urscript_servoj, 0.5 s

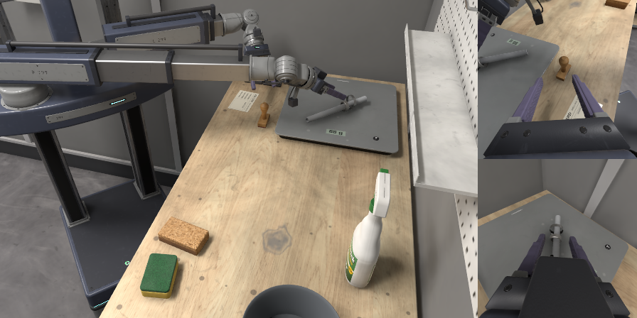R joints -58 189 201 36 -43 -45, 478 701 116, 5 83 -55, 100 -6 0, 50. L joints 80 2 18 52 -94 87, 300 537 98, 76 -20 -62, -25 -97 0, 60. Torso joints 658. Camera 1301 -117 816, -66 36 -66, 49 87 -1
servoj([-1.0142, 0.189, 0.201, 0.6302, -0.7460, -0.7830]) # right
rq_move(97) # right
servoj([1.4032, 0.002, 0.018, 0.8990, -1.6422, 1.5164]) # left
rq_move(63) # left
set_torso([0.658])

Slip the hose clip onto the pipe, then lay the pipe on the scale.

servoj([-0.9842, 0.168, 0.180, 0.9080, -0.6349, -1.0114]) # right
